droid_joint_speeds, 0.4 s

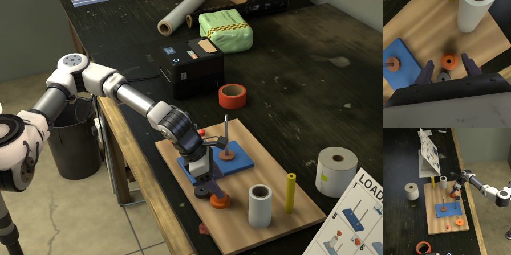R joints -72 99 93 122 105 63 -49, 744 63 84, 46 -5 -89, -13 -99 -1, 68. Torso joints 611. Camera 605 -952 995, 6 82 -57, 99 -11 -6

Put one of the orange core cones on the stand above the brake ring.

[0.02, -0.08, 0.12, 0.00, 0.15, -0.05, -0.05, 0.38, 0.000]
